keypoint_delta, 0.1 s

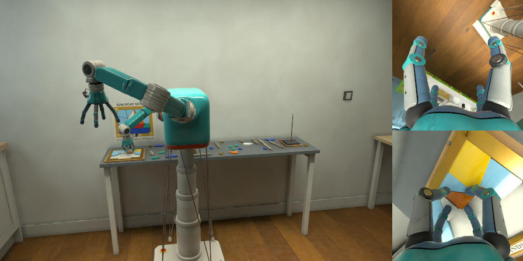R -542 705 2067, 1 91 42, -6 42 -91, 43, tips 0 -28 123, 28 0 123, 0 28 123, -27 0 123. L -408 253 1130, 0 100 0, -12 0 99, 126, tips 0 73 123, 73 0 123, 0 -73 123, -73 0 123. Base. Camera 738, -1 26 97, 100 2 0

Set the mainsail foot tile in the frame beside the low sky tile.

R500493500i499500500m500500500r500500501 L500500500 B500500500
